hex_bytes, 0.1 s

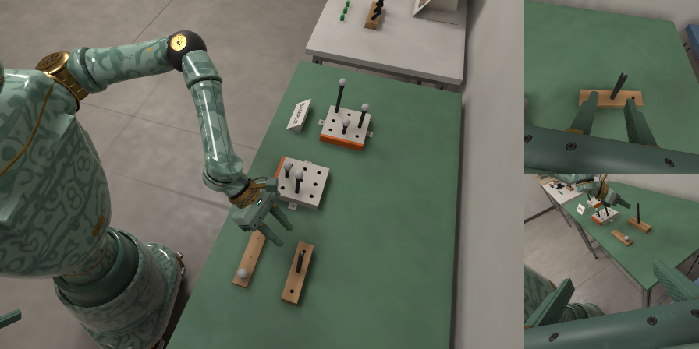R -379 610 99, 63 49 61, 68 3 -73, 110. L 37 754 361, 62 68 -38, -52 0 -85, 37. Base. Camera 907, -1 82 57, 100 1 0

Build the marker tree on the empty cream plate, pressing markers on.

80080080080080080000081982E83A7EE80F80BAA4800800800
